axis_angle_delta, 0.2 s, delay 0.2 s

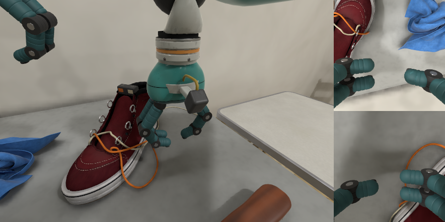R 405 -78 872, 1 0 -100, -9 100 -1, 24, tips 0 -21 129, 12 20 131, -12 20 130. L 450 147 1022, 22 3 -98, 13 99 6, 34, tips 0 26 130, 12 -25 130, -12 -25 131. Base. Head -12 30. Camera 197 -19 1061, 85 -18 -50, -21 -98 0

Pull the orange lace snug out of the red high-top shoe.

right position: -0.1 0.0 -0.1; rotation: 0.00 1.00 -0.07 0.1; thumb: 0.0 0.0 0.0; index: 0.0 0.0 0.0; middle: 0.0 0.0 0.0
left position: 1.1 -3.0 -1.0; rotation: 0.08 0.06 -1.00 50.9; gripper: 3.4; thumb: 0.0 0.0 0.0; index: 0.0 0.0 0.0; middle: 0.0 0.0 0.0
base: 0.0 0.0 0.0
